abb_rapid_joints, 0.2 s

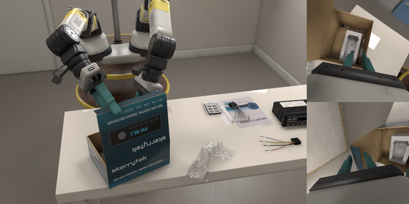R joints -4 63 -26 24 52 60 47, 952 -78 264, 59 47 -65, -63 -23 -74, 43. L joints -7 53 -2 55 16 62 111, 801 0 135, 15 -39 -91, -93 -37 0, 30. Camera 1709 -83 781, -83 13 -54, 17 98 -2
T_ROB_R: MoveAbsJ [-4.0,63.3,-25.7,24.3,52.5,60.2,47.2], vmax, fine, tool0;
T_ROB_R: g_MoveTo 43.5;
T_ROB_L: MoveAbsJ [-7.1,53.4,-1.6,54.8,15.8,62.2,110.8], vmax, fine, tool0;
T_ROB_L: g_MoveTo 30.2;

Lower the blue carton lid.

T_ROB_R: MoveAbsJ [-6.2,55.4,-23.0,41.9,54.9,53.0,37.0], vmax, fine, tool0;
T_ROB_L: MoveAbsJ [-6.0,44.7,-1.0,67.8,15.1,56.4,113.4], vmax, fine, tool0;
T_ROB_L: g_MoveTo 67.2;
